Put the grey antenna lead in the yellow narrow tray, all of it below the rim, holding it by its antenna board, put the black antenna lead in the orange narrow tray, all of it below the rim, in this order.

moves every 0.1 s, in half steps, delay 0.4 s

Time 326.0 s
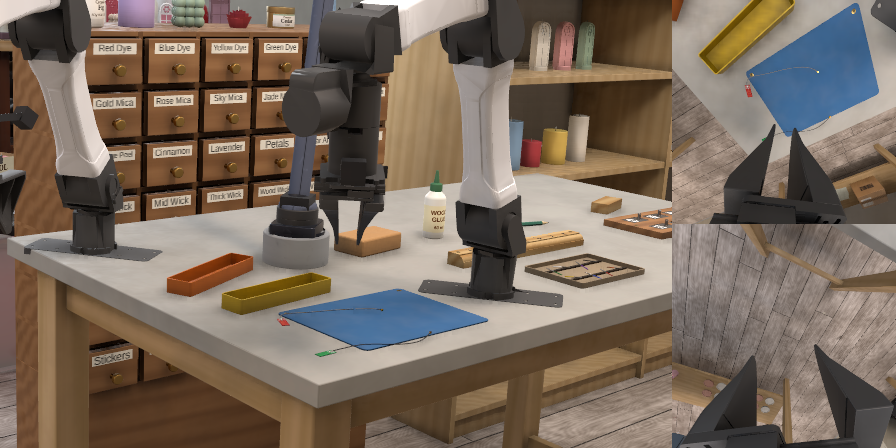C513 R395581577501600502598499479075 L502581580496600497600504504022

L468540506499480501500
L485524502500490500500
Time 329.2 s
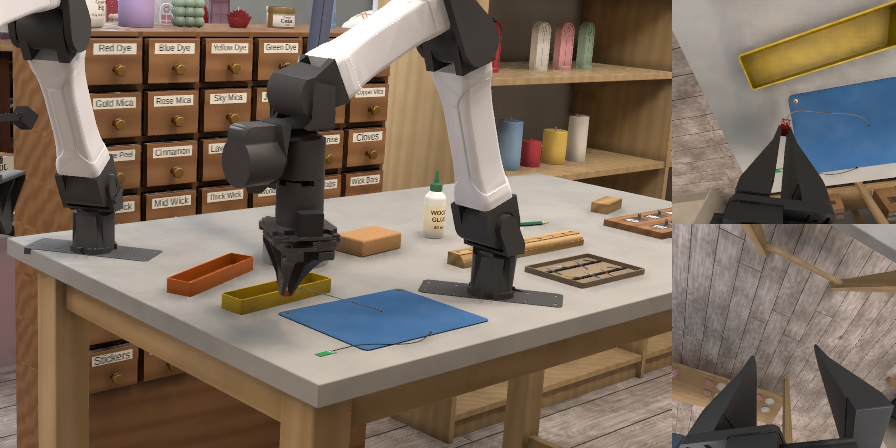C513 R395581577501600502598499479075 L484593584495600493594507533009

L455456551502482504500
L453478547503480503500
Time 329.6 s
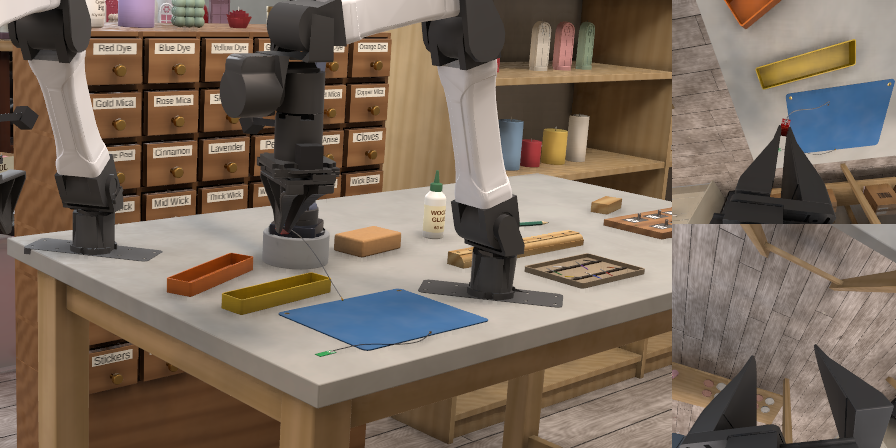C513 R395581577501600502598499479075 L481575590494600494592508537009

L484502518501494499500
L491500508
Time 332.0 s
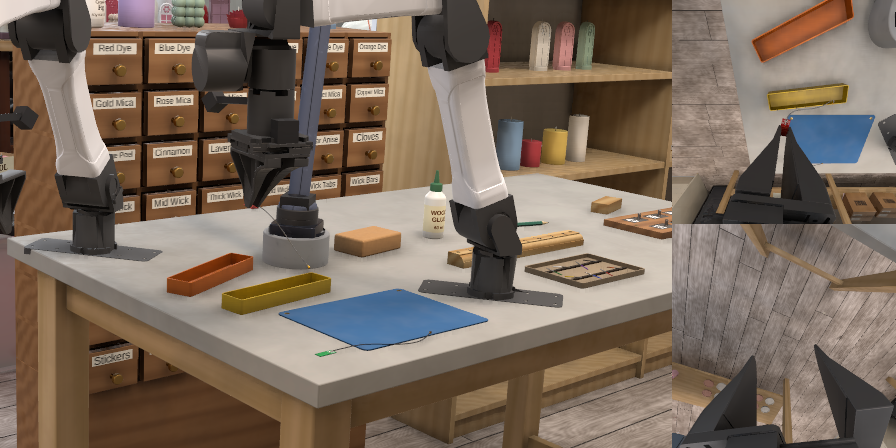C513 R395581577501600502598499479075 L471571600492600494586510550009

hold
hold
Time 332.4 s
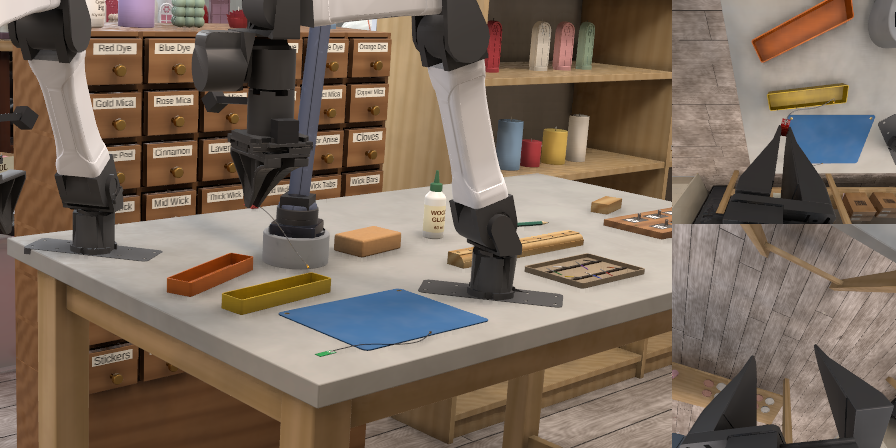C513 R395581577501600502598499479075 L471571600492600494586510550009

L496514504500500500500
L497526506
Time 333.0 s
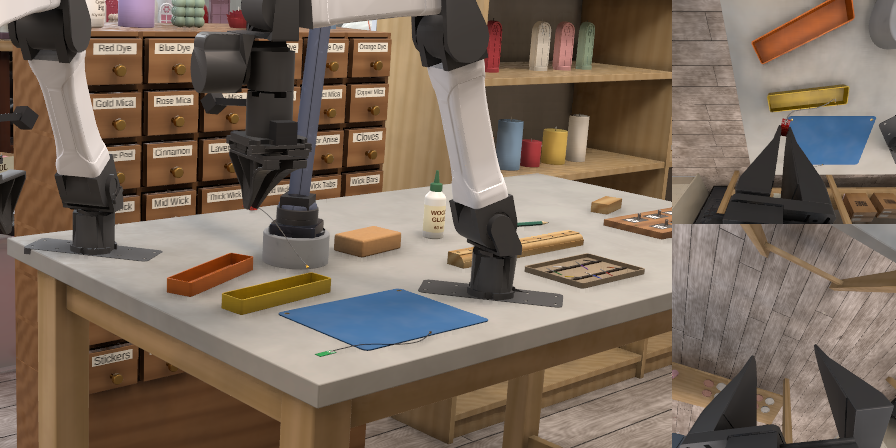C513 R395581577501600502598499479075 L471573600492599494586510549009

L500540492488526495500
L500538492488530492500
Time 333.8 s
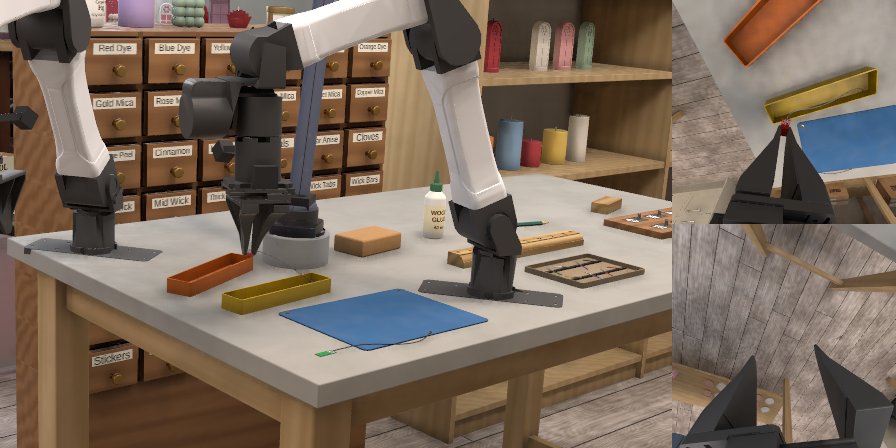C513 R395581577501600502598499479075 L470587598494599486596509525009

L504528498491514498500
L504520501
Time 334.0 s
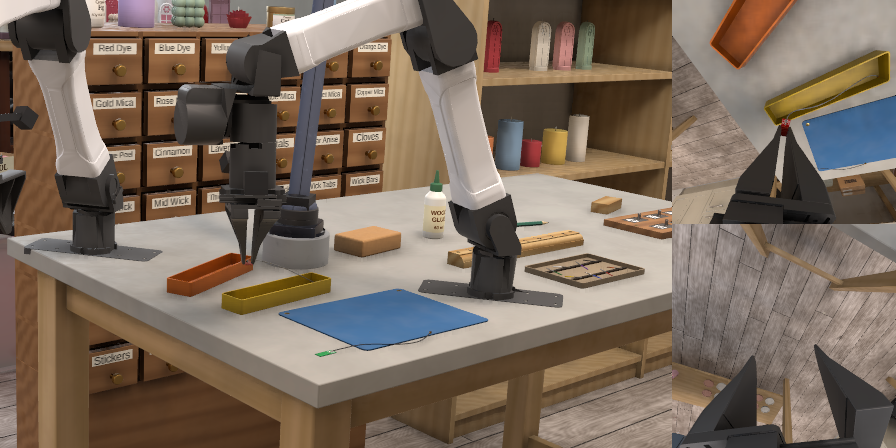C513 R395581577501600502598499479075 L470590597494598481599509514009

L504512504497504500500
L503506503
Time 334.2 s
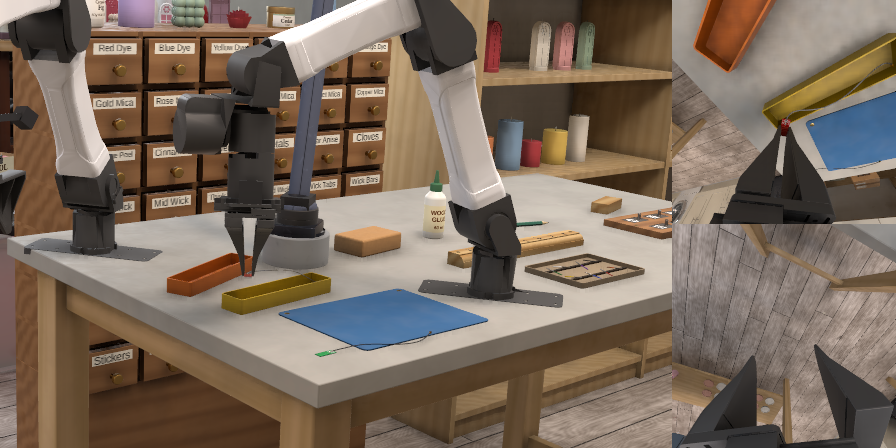C513 R395581577501600502598499479075 L470593596493597477599509506009

hold
L500498500
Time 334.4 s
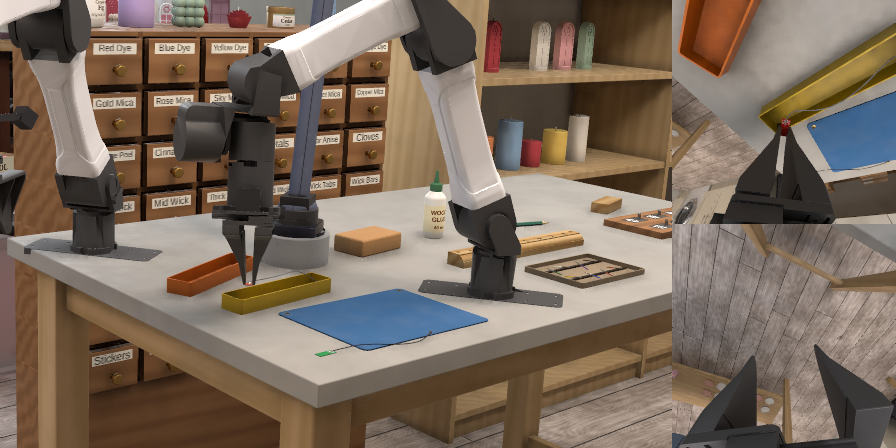C513 R395581577501600502598499479075 L470596596493597475600508501009

hold
hold
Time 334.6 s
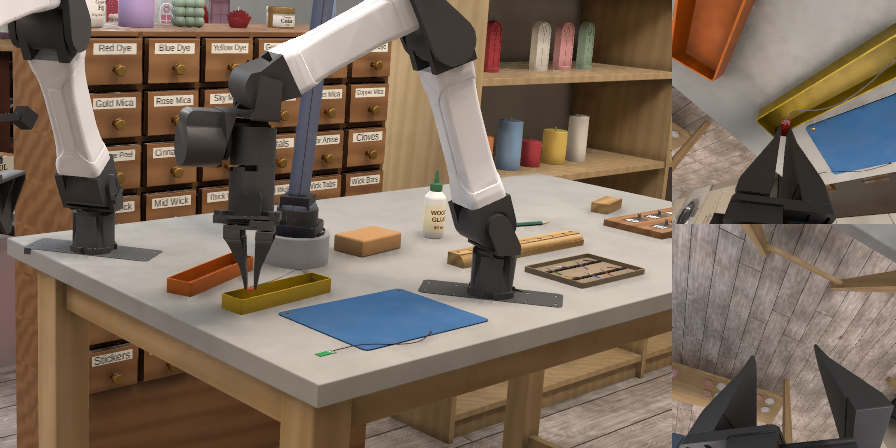C513 R395581577501600502598499479075 L471597597493597475600508501009

L496502502
L492508503499502504500
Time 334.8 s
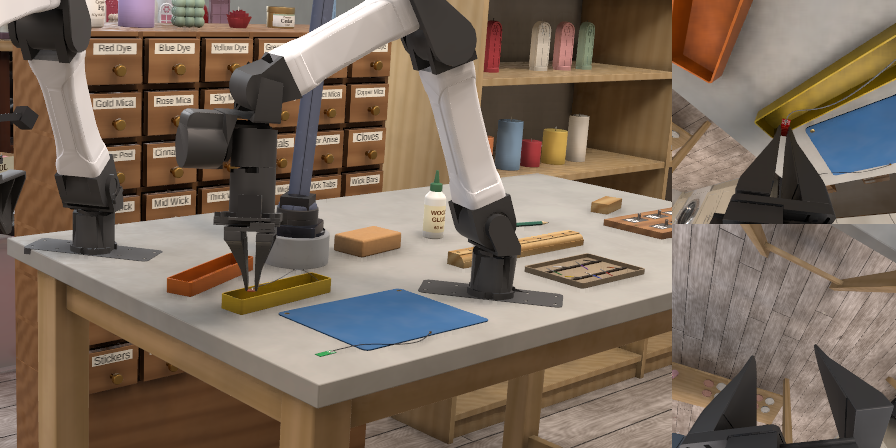C513 R395581577501600502598499479075 L471598597493597475600508501009

L490510505
L493510505499502501500
L495512506
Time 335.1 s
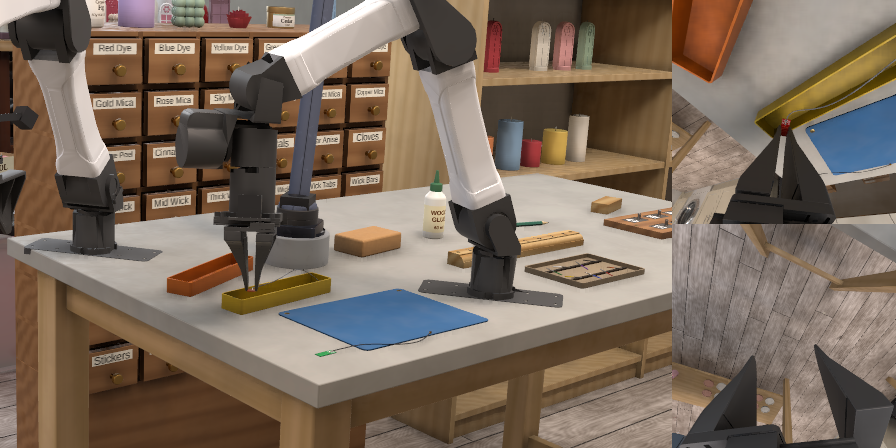C513 R395581577501600502598499479075 L471598597493597475600508501009

L496520504
L497528503
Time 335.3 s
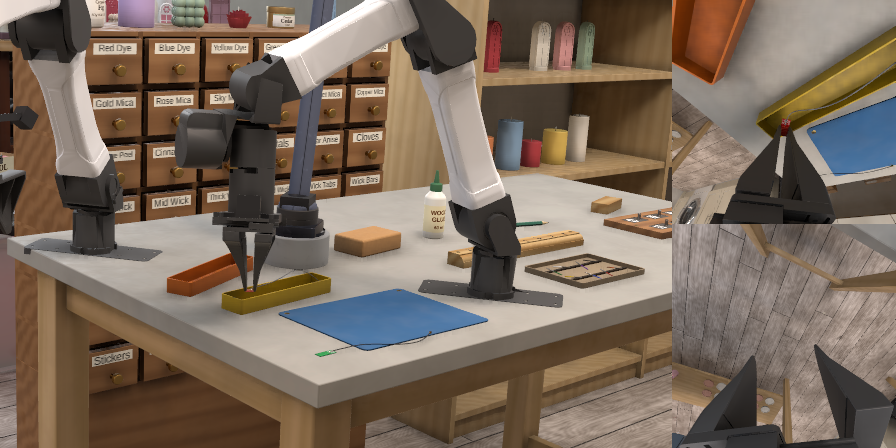C513 R395581577501600502598499479075 L470598597492596475600509500009

L499530501
L501520501
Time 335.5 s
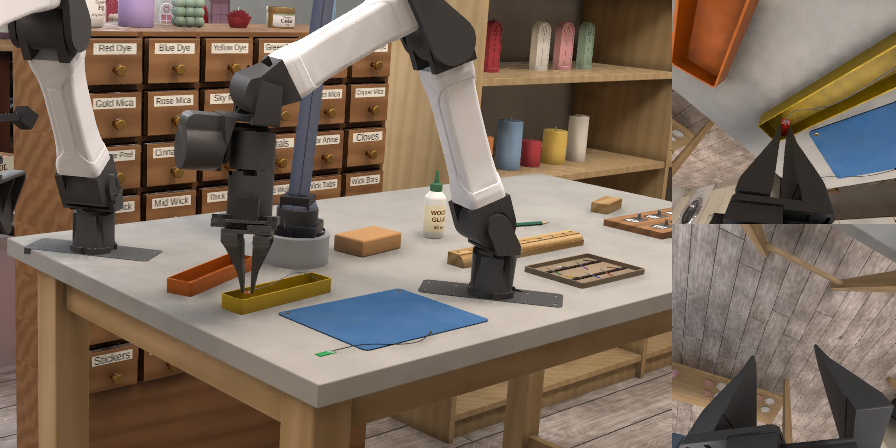C513 R395581577501600502598499479075 L470599597491596474600510500009

hold
hold
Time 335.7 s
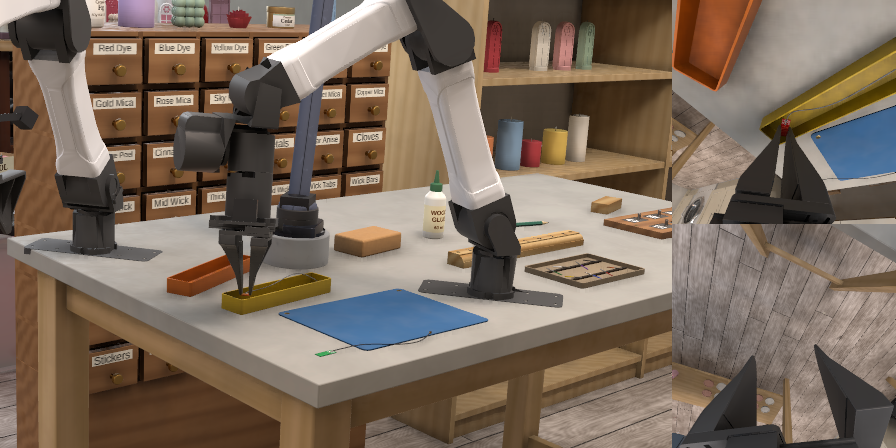C513 R395581577501600502598499479075 L469600598490596474600510499009

hold
hold
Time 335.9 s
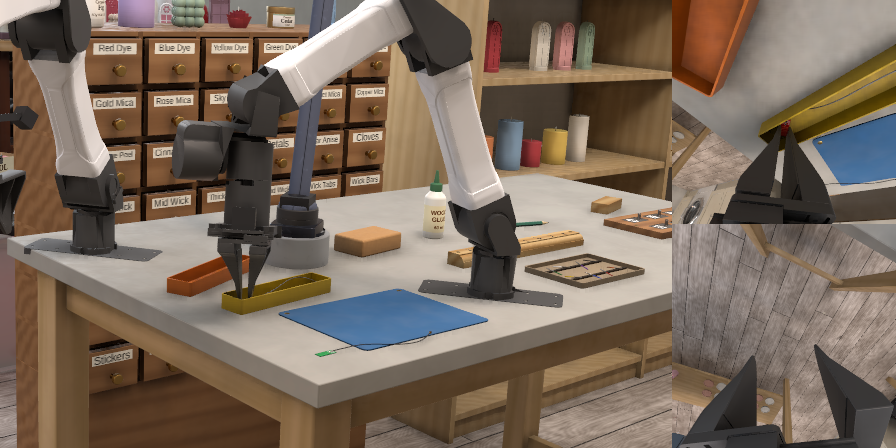C513 R395581577501600502598499479075 L469603598491596475600510499009

hold
hold
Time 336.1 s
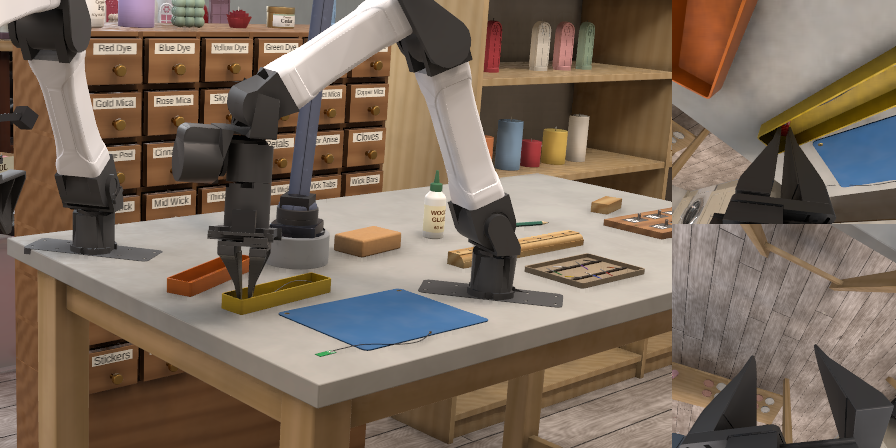C513 R395581577501600502598499479075 L469603598490596474600510499009

hold
L501510501500500500505
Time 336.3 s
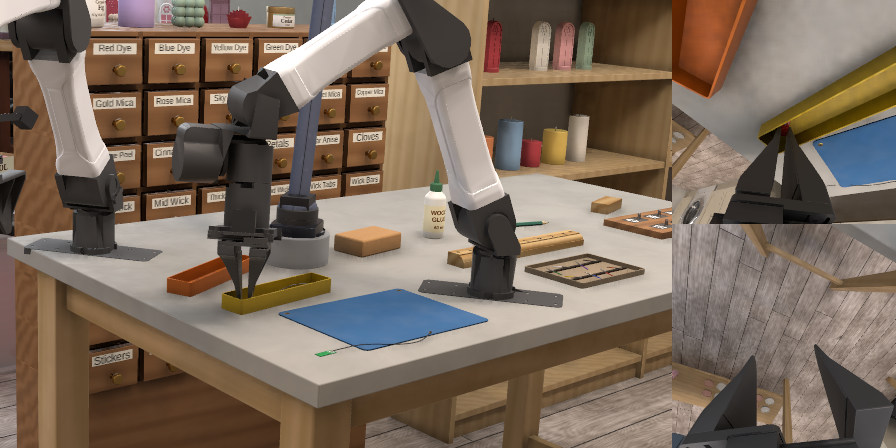C513 R395581577501600502598499479075 L469603598490596474600510499009

hold
L500508503
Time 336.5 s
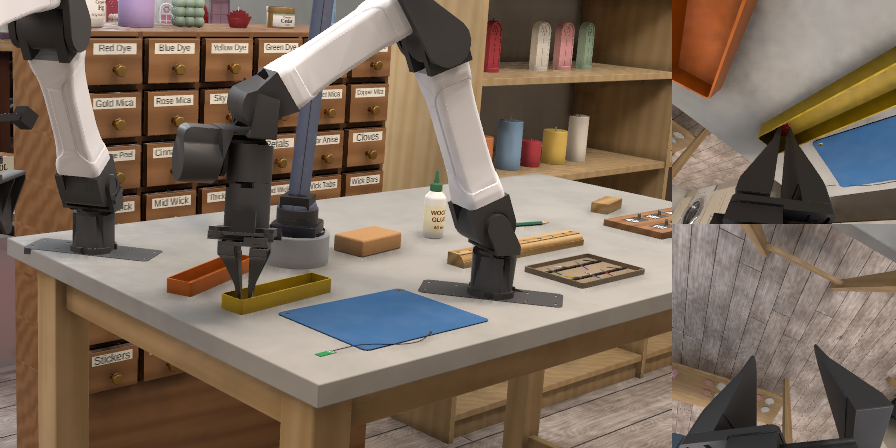C513 R395581577501600502598499479075 L469603598490596474600510499009

L501502501
L501492501
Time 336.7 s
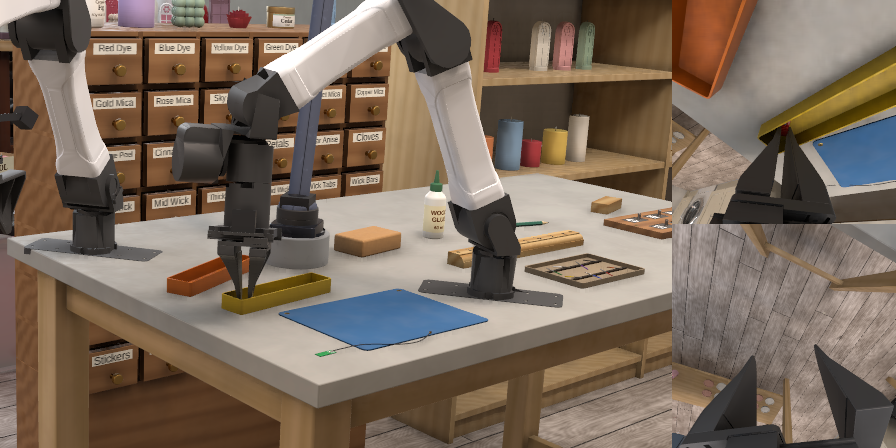C513 R395581577501600502598499479075 L469603598490596474600510499009

L499480504
L499466501
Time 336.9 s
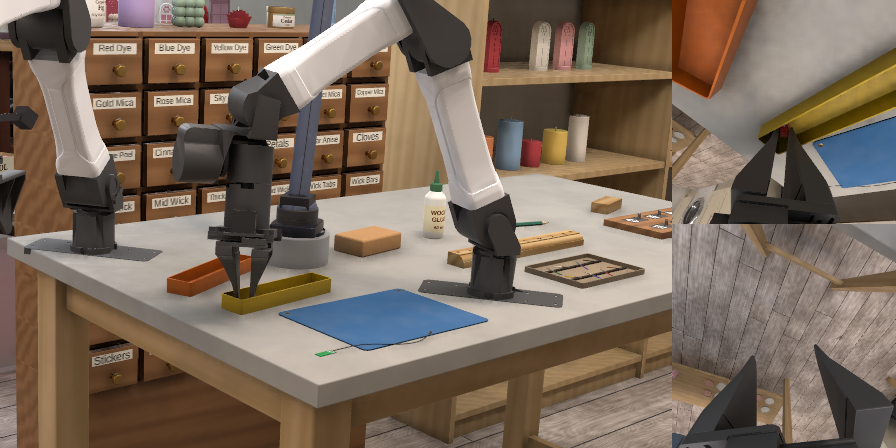C513 R395581577501600502598499479075 L469603598490596475599510499014

L497452500503500500500
L497444500510498498500
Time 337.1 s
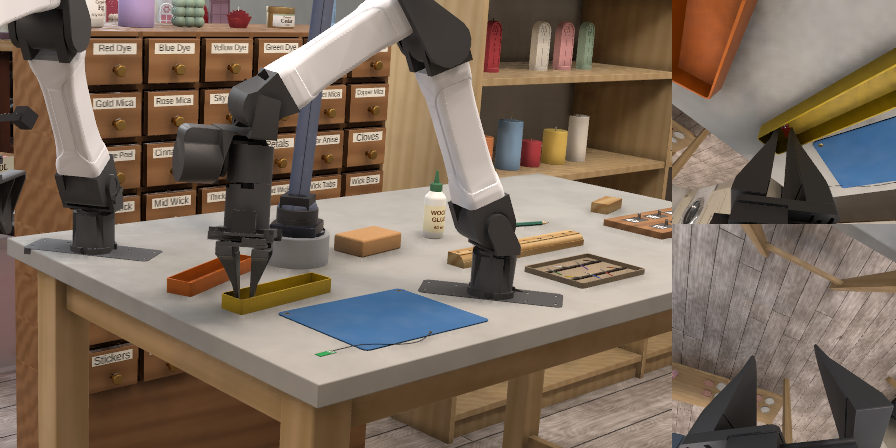C513 R395581577501600502598499479075 L469603598490596474599510500014

L497450503511500499500
L499466501510500498500
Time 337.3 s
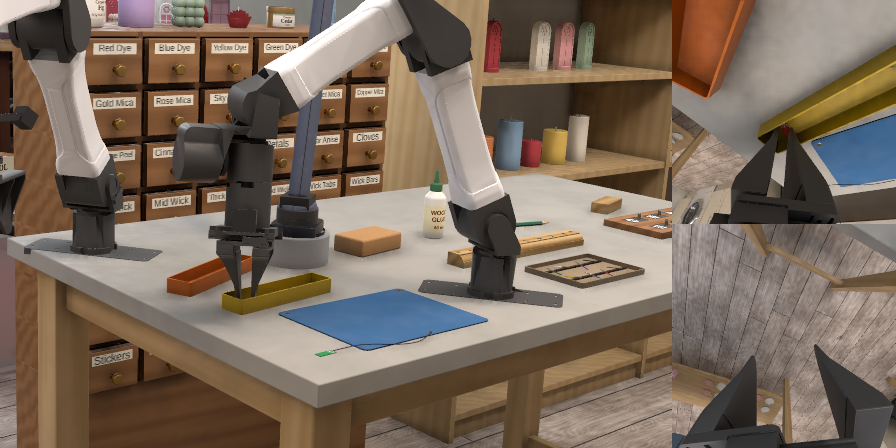C513 R395581577501600502598499479075 L469602598491596475600509499014

hold
hold
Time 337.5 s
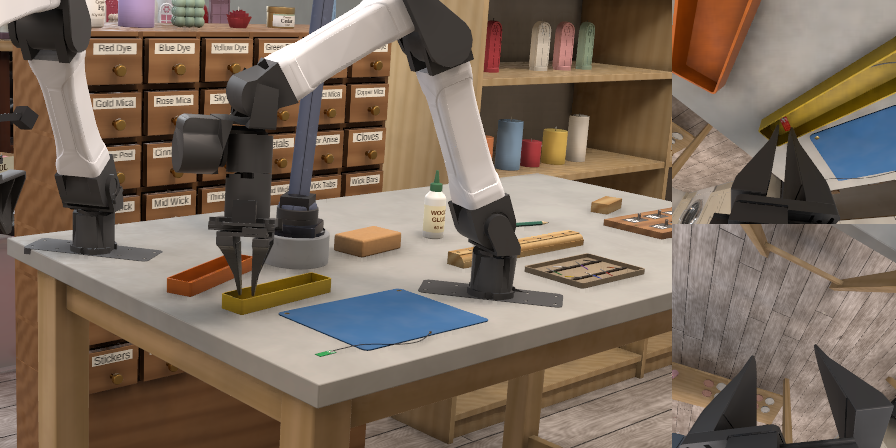C513 R395581577501600502598499479075 L469598598492597476600508500014

hold
L509502490501506499500
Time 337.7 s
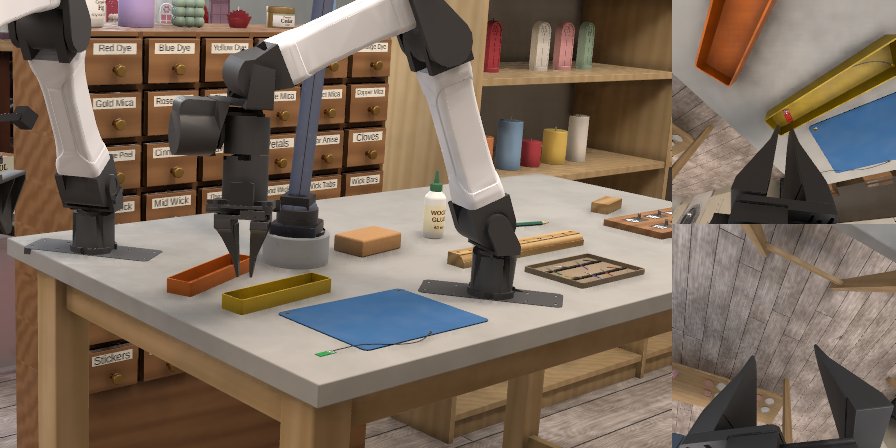C513 R395581577501600502598499479075 L469593598492598479600508500014

L519504476501514496503
L532508459503524494500
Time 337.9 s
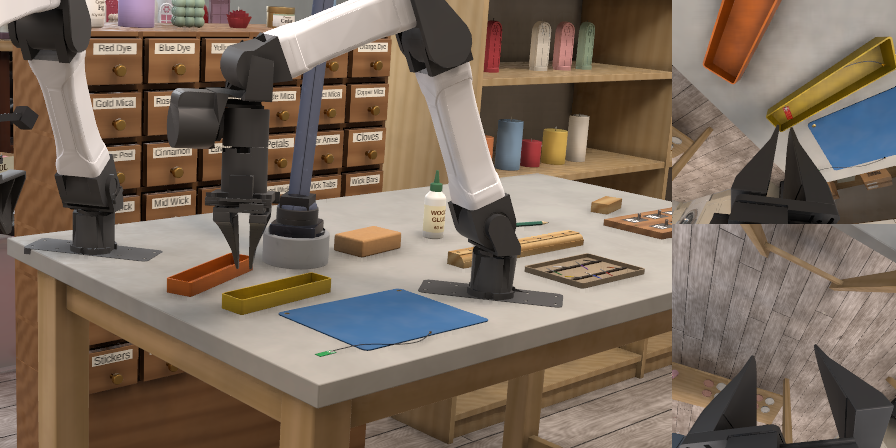C513 R395581577501600502598499479075 L469591599493598482600508500014

L541510445504534493504
L546510437502538491500
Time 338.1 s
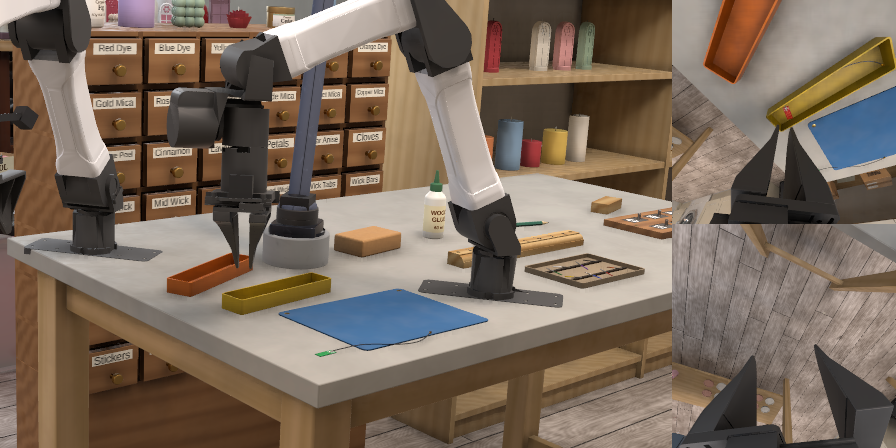C513 R395581577501600502598499479075 L469591599492598481600508500014

L549510434502540491500
L547508432503542494500
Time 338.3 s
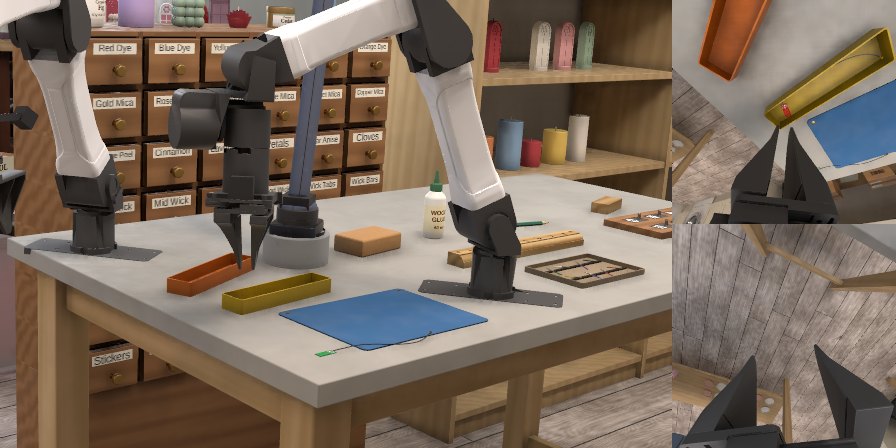C513 R395581577501600502598499479075 L470591596493598482600507496014

L547506429503542494504
L546506428503542494500
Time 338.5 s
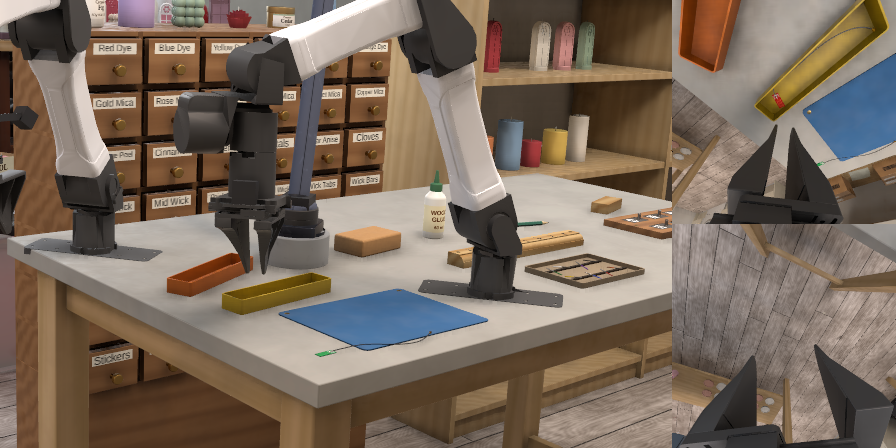C513 R395581577501600502598499479075 L474592591493598484599505485018

L548506428503540494500
L549508431504540496500
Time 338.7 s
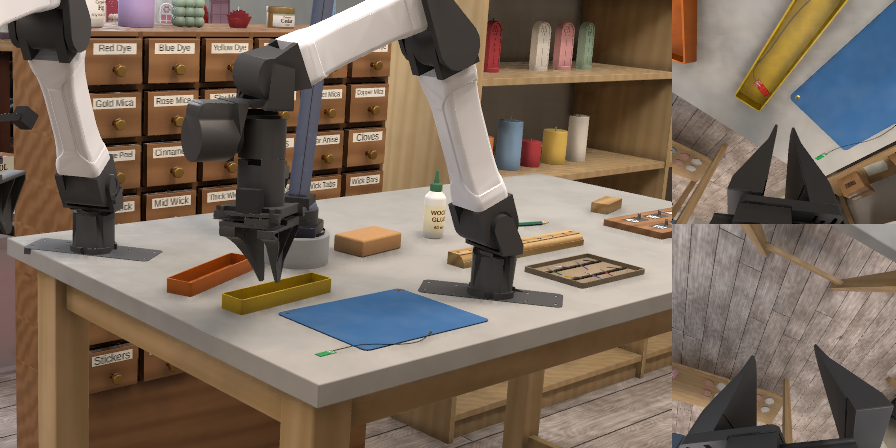C513 R395581577501600502598499479075 L479593585494599485596502472018

L546510434504538496500
L537510447503532497500
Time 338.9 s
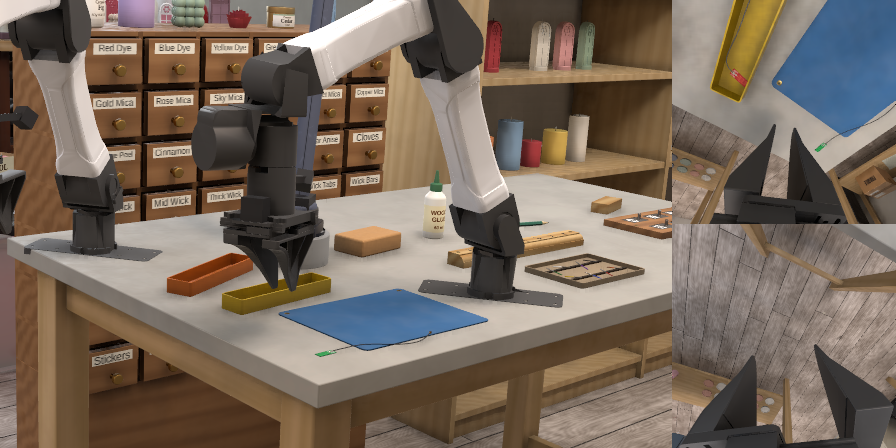C513 R395581577501600502598499479075 L484594578494599487591500458022

L526506465503522497500
L516504482
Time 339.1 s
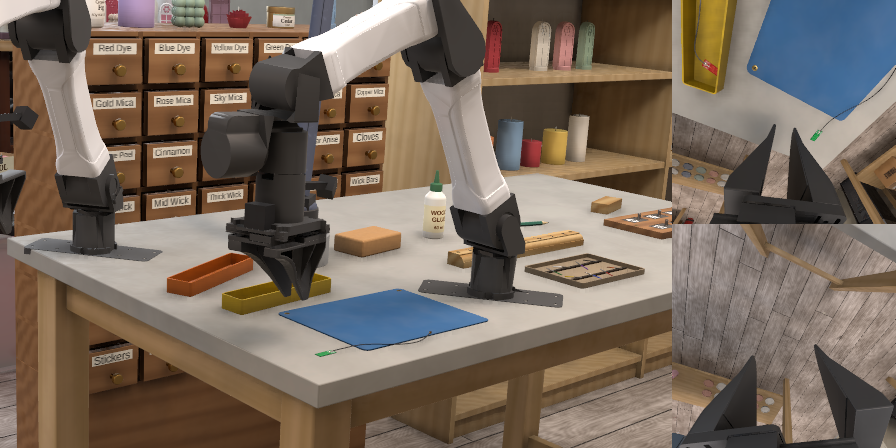C513 R395581577501600502598499479075 L489594570494599488584498445022

hold
L501502499
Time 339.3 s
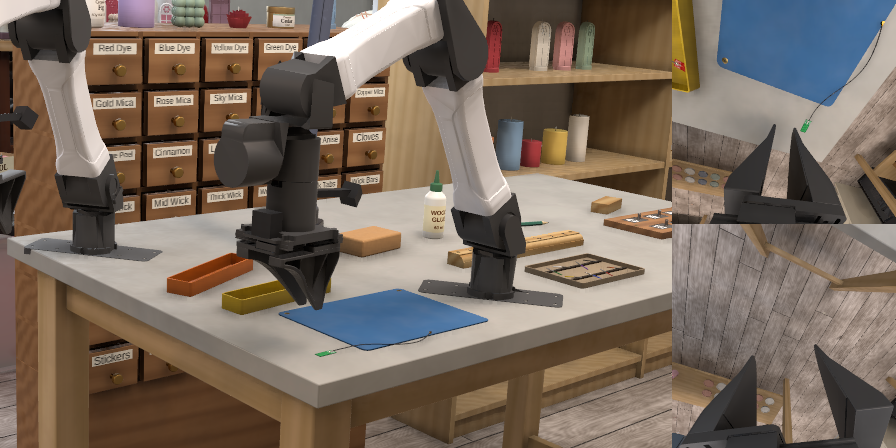C513 R395581577501600502598499479075 L494595564494599490576498435022

hold
hold
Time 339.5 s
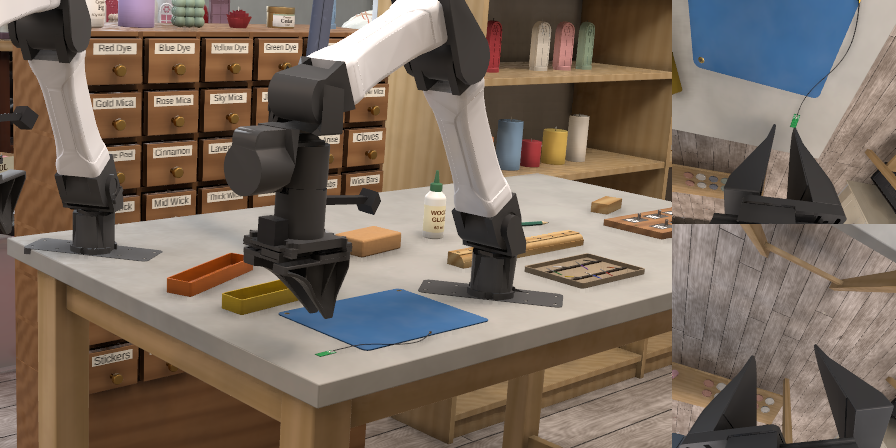C513 R395581577501600502598499479075 L497596560494599490570498428022

hold
L504514496
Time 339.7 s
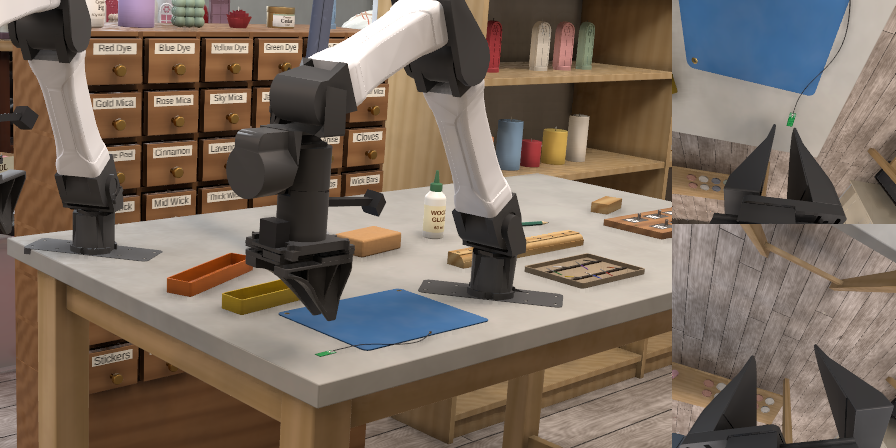C513 R395581577501600502598499479075 L497596559494599491569497428022

L508530491503502497500
L509544490
L509550490503502497500
L508544494503500497500
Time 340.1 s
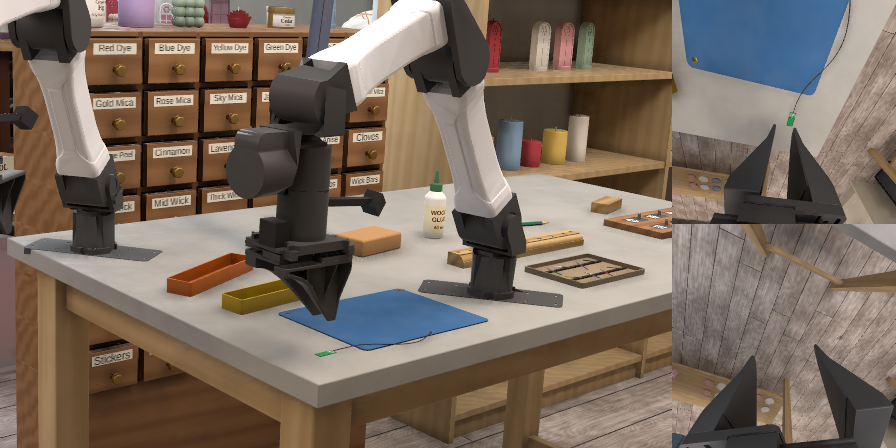C513 R395581577501600502598499479075 L497596559494599491569497428022

L505536497
L503524500
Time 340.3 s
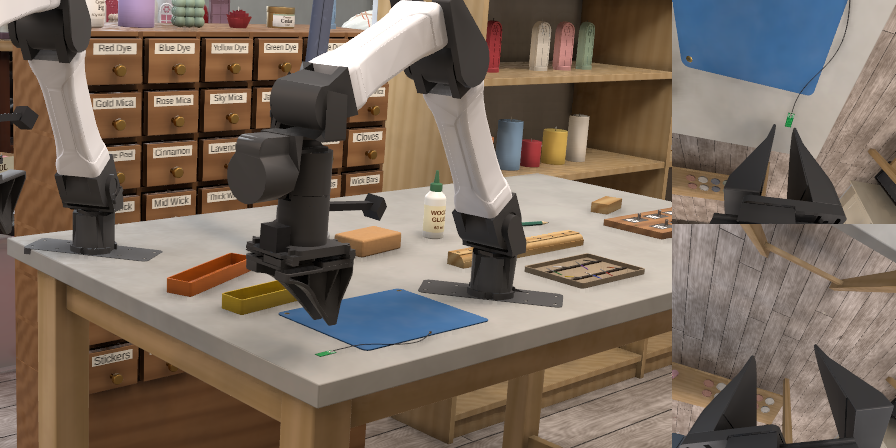C513 R395581577501600502598499479075 L498598558494599491569497427022

L503516500
L504516501501500499494
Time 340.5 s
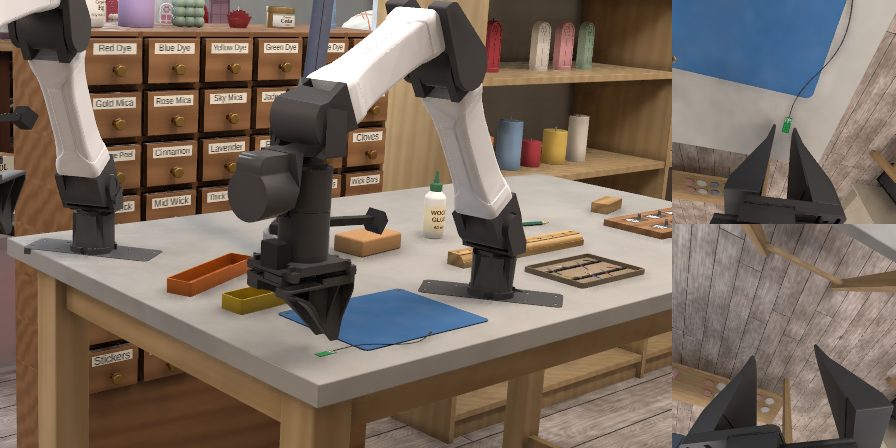C513 R395581577501600502598499479075 L499602557495600491568497427022

hold
L504514501503500500494
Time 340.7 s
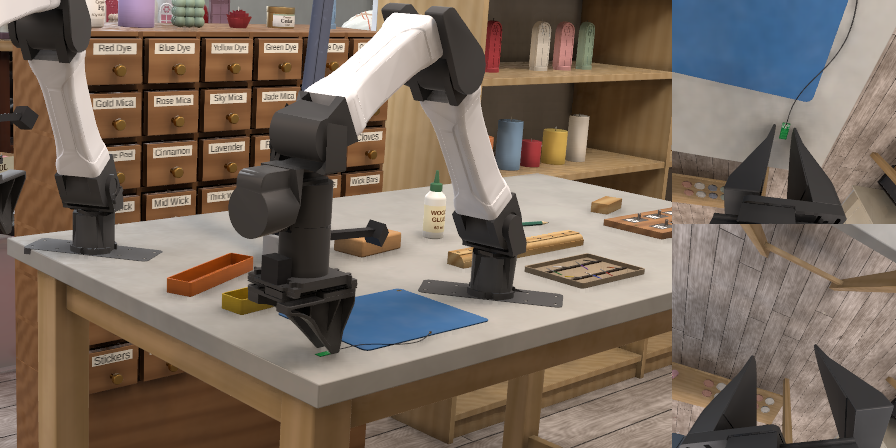C513 R395581577501600502598499479075 L499606556496600492568497427022

hold
L501516501501500499497
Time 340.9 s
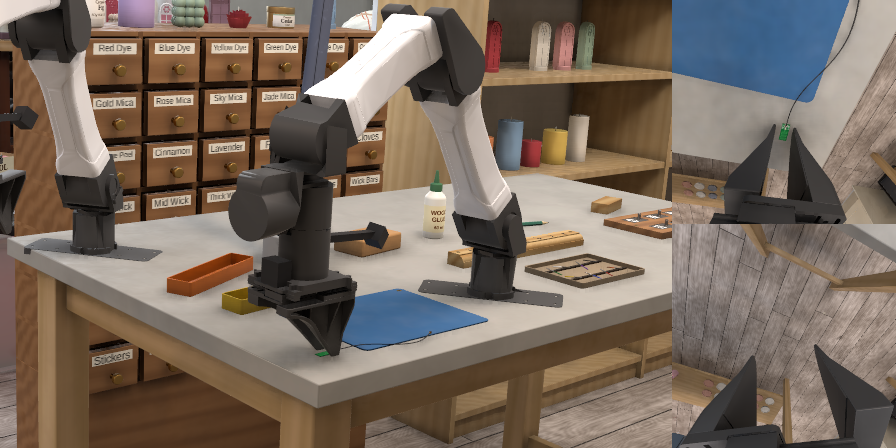C513 R395581577501600502598499479075 L499606556496600492568497427022

hold
L504516501501500499497
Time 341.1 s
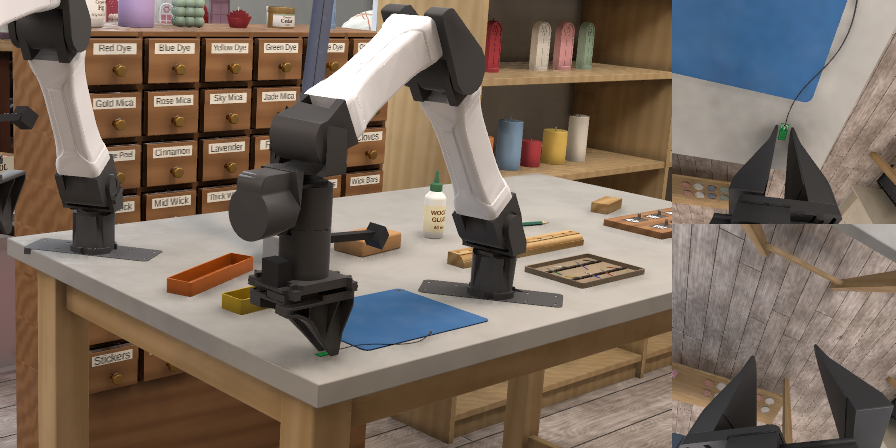C513 R395581577501600502598499479075 L499606556496600491568496427016

hold
L503516503
